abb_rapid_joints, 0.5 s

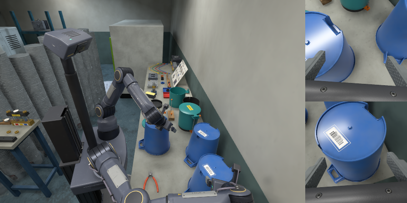R joints 62 58 84 49 141 -89 -72, 567 -445 267, 33 61 -72, 88 -48 0, 105. L joints -50 46 8 85 124 -83 113, 441 -66 283, 48 41 -78, 61 -79 -4, 105. Torso joints 587. Base. Camera 198 -721 908, 19 82 -54, 97 -23 0
T_ROB_R: MoveAbsJ [61.8,58.4,84.0,49.3,140.8,-89.1,-72.5], vmax, fine, tool0;
T_ROB_R: g_MoveTo 104.6;
T_ROB_L: MoveAbsJ [-50.0,45.5,8.1,85.1,124.4,-82.8,112.7], vmax, fine, tool0;
T_ROB_L: g_MoveTo 104.8;
Set_torso [587.3];
Set_base [0.0,0.0,0.0];

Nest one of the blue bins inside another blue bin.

T_ROB_L: MoveAbsJ [-46.2,46.9,12.8,82.0,119.5,-71.8,94.5], vmax, fine, tool0;
